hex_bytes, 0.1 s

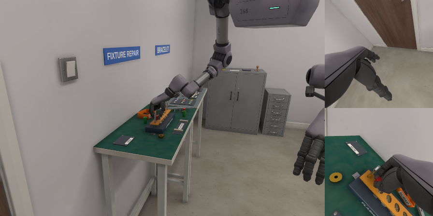R -27 398 1092, -7 100 0, -100 -7 3, 6, tips 15 36 124, 21 56 125, 5 58 125, -12 42 56, -28 39 51. L 352 270 431, 0 100 0, 79 0 62, 96, tips 15 12 123, 26 -105 124, 5 -106 125, -16 -106 122, -40 -102 103. Base. Camera 476, 0 30 95, 100 -1 0

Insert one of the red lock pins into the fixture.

8097F8824800800800FFF8008008008007F27FF800800800800800800800800800800800800800800800000800800800800800800800800800800800800800800800800800800
